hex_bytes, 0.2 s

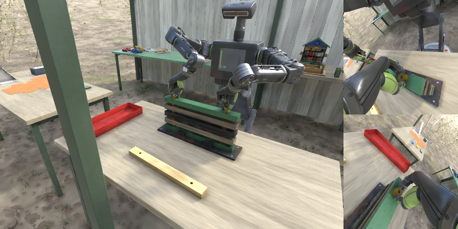R 22 388 1003, 0 100 2, -88 -1 47, 17, tips 16 31 123, 19 65 125, 5 61 125, -10 40 60, -21 40 55. L 262 388 822, 0 100 0, 21 0 -98, 17, tips 11 -32 123, 25 -64 125, 5 -65 125, -10 -40 61, -21 -40 55. Base. Camera 1399, 0 45 89, 100 0 0

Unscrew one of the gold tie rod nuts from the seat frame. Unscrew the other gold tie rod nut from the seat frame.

8048098017F580A2D7F8F7D375F87581385383180484D82F8018067EF7FD8027ED8058018017F27F92D2F907F88988688097A583280A7A88348017FF7E97FC7FE7ED800800800
